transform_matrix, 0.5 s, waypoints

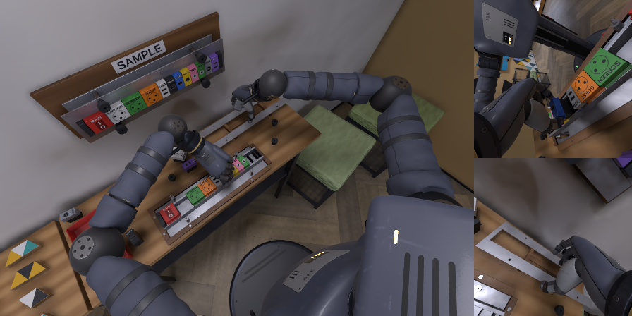R 612 -154 104, 0 0 -100, 99 11 0, 44, tips 15 7 124, 16 87 125, 7 44 74, -10 40 66, -21 39 60. L 467 6 74, 5 -47 -88, 100 10 0, 25, tips 15 -18 125, 16 -72 125, 7 -45 62, -10 -43 56, -22 -42 51. Base. Camera 181 132 711, 41 -25 -88, -54 -84 -2
right matrix: -0.106 0.994 -0.002 0.612 0.994 0.106 0.000 -0.154 0.000 -0.002 -1.000 0.104; gripper: 0.044; thumb: 0.015 0.007 0.124; index: 0.016 0.087 0.125; middle: 0.007 0.044 0.074; ring: -0.010 0.040 0.066; little: -0.021 0.039 0.060
left matrix: -0.085 0.995 0.049 0.467 0.876 0.098 -0.473 0.006 -0.476 0.003 -0.880 0.074; gripper: 0.025; thumb: 0.015 -0.018 0.125; index: 0.016 -0.072 0.125; middle: 0.007 -0.045 0.062; ring: -0.010 -0.043 0.056; little: -0.022 -0.042 0.051
base: 0.000 0.000 0.000

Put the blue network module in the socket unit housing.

right matrix: -0.105 0.994 -0.003 0.612 0.994 0.105 0.002 -0.154 0.003 -0.002 -1.000 0.104; index: 0.016 0.088 0.125; little: -0.022 0.040 0.059
left matrix: -0.089 0.995 0.046 0.467 0.879 0.100 -0.467 0.006 -0.469 -0.001 -0.883 0.037; gripper: 0.010; thumb: 0.019 -0.039 0.119; index: 0.018 -0.053 0.120; middle: 0.007 -0.044 0.063; ring: -0.010 -0.044 0.056; little: -0.021 -0.041 0.052
